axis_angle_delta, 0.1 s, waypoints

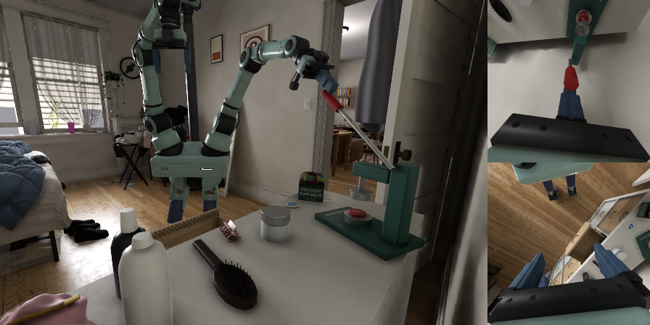R 296 21 1227, 0 0 -100, 0 100 0, 94. L 468 518 1154, 70 32 -64, -41 91 0, 0. Camera 1122 272 1070, -98 0 -20, 0 100 1

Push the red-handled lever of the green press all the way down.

right position: 0.0 0.0 0.0
left position: 4.5 1.9 4.6; rotation: 0.37 -0.93 0.00 2.7
